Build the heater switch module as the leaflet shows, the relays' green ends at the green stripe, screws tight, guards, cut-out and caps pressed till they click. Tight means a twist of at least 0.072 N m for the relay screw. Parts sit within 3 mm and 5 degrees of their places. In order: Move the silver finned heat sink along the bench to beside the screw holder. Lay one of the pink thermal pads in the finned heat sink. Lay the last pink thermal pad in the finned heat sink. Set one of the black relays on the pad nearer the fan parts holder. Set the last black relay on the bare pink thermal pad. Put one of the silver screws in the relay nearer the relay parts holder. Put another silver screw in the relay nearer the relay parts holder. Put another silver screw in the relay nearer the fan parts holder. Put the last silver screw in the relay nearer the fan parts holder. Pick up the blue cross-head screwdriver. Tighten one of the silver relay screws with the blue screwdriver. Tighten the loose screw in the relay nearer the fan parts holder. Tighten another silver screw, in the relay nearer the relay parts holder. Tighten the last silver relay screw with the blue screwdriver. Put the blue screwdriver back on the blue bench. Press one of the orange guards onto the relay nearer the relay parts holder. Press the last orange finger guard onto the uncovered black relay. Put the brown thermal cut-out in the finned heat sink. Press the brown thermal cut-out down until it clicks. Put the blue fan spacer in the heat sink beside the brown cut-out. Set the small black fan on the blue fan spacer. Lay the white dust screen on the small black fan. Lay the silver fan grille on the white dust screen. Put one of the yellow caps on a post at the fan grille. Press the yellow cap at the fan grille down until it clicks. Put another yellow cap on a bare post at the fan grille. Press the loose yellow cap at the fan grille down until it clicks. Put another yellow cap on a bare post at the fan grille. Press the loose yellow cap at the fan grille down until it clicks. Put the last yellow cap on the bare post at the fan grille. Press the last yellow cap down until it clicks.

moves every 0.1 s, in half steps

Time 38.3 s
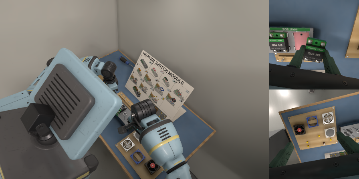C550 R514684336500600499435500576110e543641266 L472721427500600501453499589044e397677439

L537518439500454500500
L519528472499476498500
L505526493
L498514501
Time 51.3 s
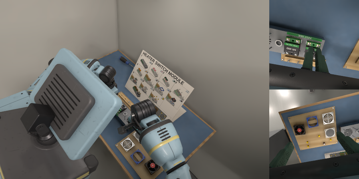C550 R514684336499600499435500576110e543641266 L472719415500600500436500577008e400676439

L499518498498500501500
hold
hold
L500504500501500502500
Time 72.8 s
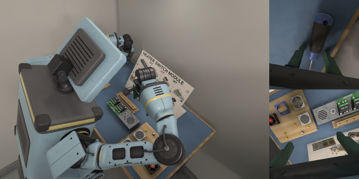C550 R517684379499600499447500585110e536641306 L494742526500600500568500573048e424682495

L500500500
hold
L500500500500500500460
L500500500500500500460
L500500500500500500460
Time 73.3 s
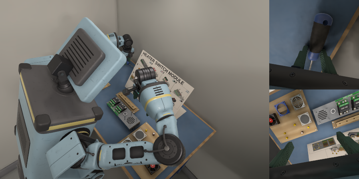C550 R517684379499600499447500585110e536641306 L494742526500600500568500573027e424682495

hold
hold
hold
L500492500
L499476498
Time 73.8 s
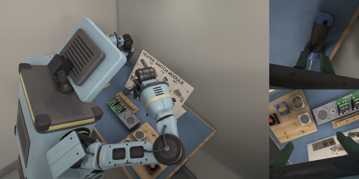C550 R517684379499600499447500585110e536641306 L494740526499600500568500573027e424682495

L493458483499490503500
L480446459499472507500
L466448434501456513500
L458460416500446516500
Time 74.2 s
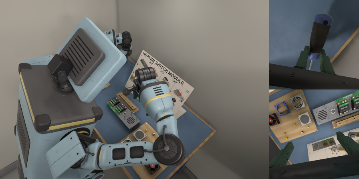C550 R517684379499600499447500585110e536641306 L489730515493600500548503588027e419679497

L453470407499440519500e472488511
L452472405497438520500
L452472403497436520500
L452472401499436519500e482480505
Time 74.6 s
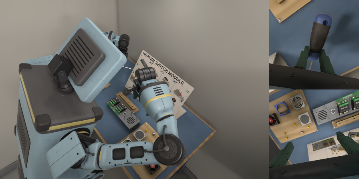C550 R517684379499600499447500585110e536641306 L479724494481598494503507600027e413677499

L452472401500438521500e487466505
L454470400498436522500e489466504
L459474401495436521500e490482503
L469470403494436519500e494488501
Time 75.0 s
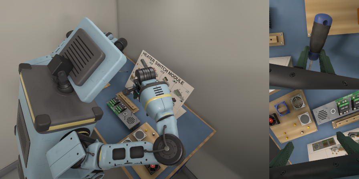C550 R517684379499600499447500585110e536641306 L469718473472594482456504590027e410671500

L489472406493436516500
L513470406489436513500
L538472411485436510500
L559472417482436508500
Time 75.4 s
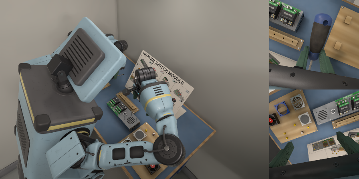C550 R517684379499600499447500585110e536641306 L472712456476591465423504564027e413670499

L575470420481438506500
L583470423481436503500
R505496504504500503460 L588470424480436502500
R509490513513500507460 L588468424478436501500
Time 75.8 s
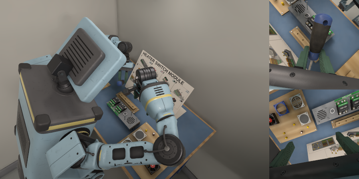C550 R518683380498600502447498585099e536641306 L492705437497583444401507515027e422671496

R519478526527500515460 L588468427480436502500
R531466540541500525460 L589470429480436502500e537490484
R540456549551500534500 L587470430480438502500e534484483
R543452554556500535500 L584470433480440502500e537482480
